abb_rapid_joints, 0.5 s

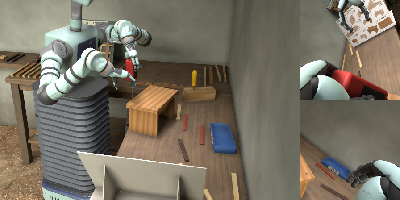R joints 40 61 11 95 121 -106 37, 513 -351 333, 1 37 -93, 91 39 16, 53, tips 13 7 105, 18 72 106, 4 72 105. L joints 97 14 -50 90 93 -114 84, 453 -144 344, 6 7 -100, -77 63 -1, 30, tips 31 -17 103, 14 -63 105, 3 -57 103. Torso joints 240. Base. Camera 1138 -1584 893, -35 84 -41, 92 39 2
T_ROB_R: MoveAbsJ [40.3,61.2,10.8,95.0,121.1,-106.3,37.2], vmax, fine, tool0;
T_ROB_R: g_MoveTo 52.7;
T_ROB_R: Set_thumb [12.7,6.8,104.7];
T_ROB_R: Set_index [17.8,72.1,105.8];
T_ROB_R: Set_middle [3.6,72.1,105.2];
T_ROB_L: MoveAbsJ [97.3,14.1,-49.6,90.3,93.4,-114.1,83.6], vmax, fine, tool0;
T_ROB_L: g_MoveTo 30.2;
T_ROB_L: Set_thumb [31.0,-16.9,102.9];
T_ROB_L: Set_index [13.9,-62.5,104.6];
T_ROB_L: Set_middle [2.9,-56.9,103.1];
Set_torso [240.1];
Set_base [0.0,0.0,0.0];

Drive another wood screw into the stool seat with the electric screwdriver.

T_ROB_R: MoveAbsJ [40.6,61.1,10.6,94.6,121.0,-106.3,37.1], vmax, fine, tool0;
T_ROB_R: g_MoveTo 53.0;
T_ROB_R: Set_thumb [12.4,6.5,104.5];
T_ROB_R: Set_middle [3.9,72.8,105.4];
T_ROB_L: MoveAbsJ [96.0,13.7,-50.4,90.5,91.9,-113.3,82.4], vmax, fine, tool0;
T_ROB_L: g_MoveTo 15.1;
T_ROB_L: Set_thumb [18.4,-47.1,93.5];
T_ROB_L: Set_index [15.9,-42.2,99.5];
T_ROB_L: Set_middle [3.3,-51.4,101.4];
